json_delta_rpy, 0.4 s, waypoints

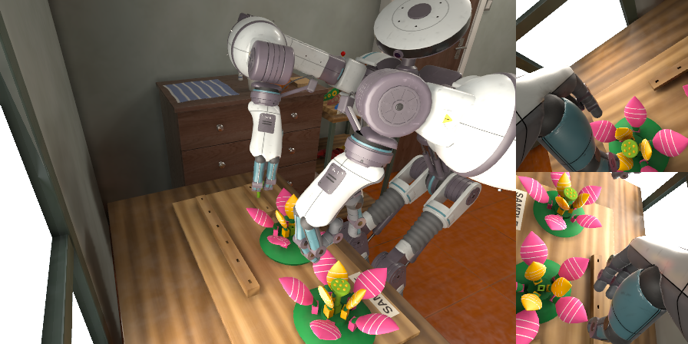R 708 96 233, -6 -34 -94, 51 80 -32, 40, tips 21 28 153, 34 88 154, 9 88 155. L 720 374 249, -33 1 -94, -94 3 33, 40, tips 21 -17 153, 22 -100 155, 8 -54 93. Base. Camera 1037 692 633, -40 -76 -50, -89 46 2

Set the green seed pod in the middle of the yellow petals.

{"right": {"position": {"x": 54.2, "y": -46.3, "z": 11.9}, "rotation": {"roll": 1.3, "pitch": 3.9, "yaw": -37.0}, "thumb": {"thumb_x": 0.0, "thumb_y": -0.2, "thumb_z": -0.2}, "index": {"index_x": 0.0, "index_y": -0.5, "index_z": 0.0}, "middle": {"middle_x": 0.0, "middle_y": -0.3, "middle_z": -0.3}}, "left": {"position": {"x": -22.0, "y": -104.3, "z": -11.1}, "rotation": {"roll": 0.1, "pitch": -5.0, "yaw": 0.6}, "thumb": {"thumb_x": 0.4, "thumb_y": -0.3, "thumb_z": 0.0}, "index": {"index_x": 0.0, "index_y": -0.2, "index_z": 0.0}, "middle": {"middle_x": 0.8, "middle_y": 0.0, "middle_z": 0.2}}}
